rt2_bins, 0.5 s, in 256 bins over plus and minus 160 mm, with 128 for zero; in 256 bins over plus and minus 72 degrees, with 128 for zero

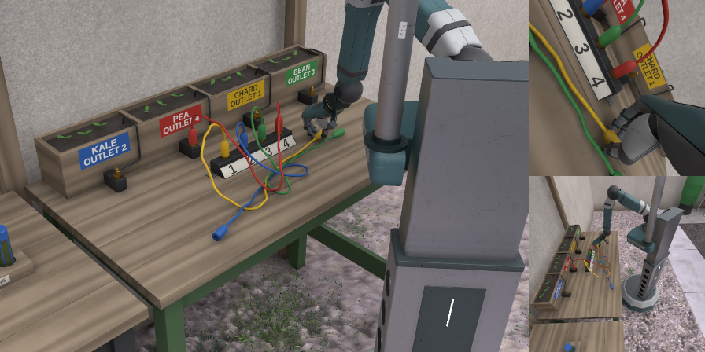R 473 292 867, 28 -15 -95, 53 85 2, 15, tips 13 27 124, 22 57 126, 2 58 125. Base. Camera -1224 363 1783, 85 4 -53, 6 -100 1

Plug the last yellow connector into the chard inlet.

0 122 133 147 128 128 130 254 128 128 128 128 128 128 128 128 128 128 128 128
